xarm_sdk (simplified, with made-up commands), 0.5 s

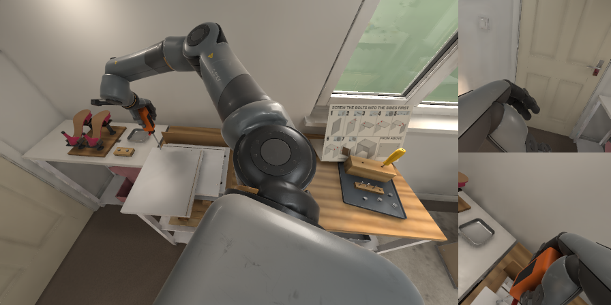R 667 -426 1035, -1 1 -100, 45 -90 -1, 36, tips 17 21 124, 26 72 125, 6 73 124, -14 66 121. L 520 169 1137, 52 -48 -71, -68 -74 0, 49, tips 17 -14 124, 27 -80 125, 6 -80 125, -16 -81 121. Base. Head -64 49. Camera 83 -69 1486, 28 -59 -76, -90 -43 0
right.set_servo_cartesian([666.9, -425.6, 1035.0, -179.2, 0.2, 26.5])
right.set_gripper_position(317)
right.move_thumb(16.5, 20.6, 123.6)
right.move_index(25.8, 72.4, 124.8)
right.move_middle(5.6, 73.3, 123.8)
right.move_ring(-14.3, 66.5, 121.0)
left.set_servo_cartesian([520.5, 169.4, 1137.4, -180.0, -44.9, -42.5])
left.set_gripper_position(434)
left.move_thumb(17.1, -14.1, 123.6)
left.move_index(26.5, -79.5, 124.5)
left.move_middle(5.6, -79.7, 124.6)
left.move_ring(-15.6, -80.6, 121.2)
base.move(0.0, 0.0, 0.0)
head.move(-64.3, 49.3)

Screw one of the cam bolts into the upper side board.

right.set_servo_cartesian([669.4, -423.7, 1033.0, -179.2, 0.3, 26.4])
right.set_gripper_position(188)
right.move_thumb(22.2, 55.4, 111.7)
right.move_index(23.9, 49.6, 117.8)
right.move_middle(4.6, 63.1, 120.8)
right.move_ring(-14.8, 66.8, 121.0)
left.set_servo_cartesian([521.2, 168.9, 1137.1, -180.0, -44.9, -42.5])
left.set_gripper_position(435)
left.move_thumb(17.1, -14.1, 123.7)
left.move_index(26.3, -79.7, 124.5)
left.move_middle(5.6, -79.9, 124.6)
left.move_ring(-15.9, -80.9, 121.2)
head.move(-64.2, 49.3)
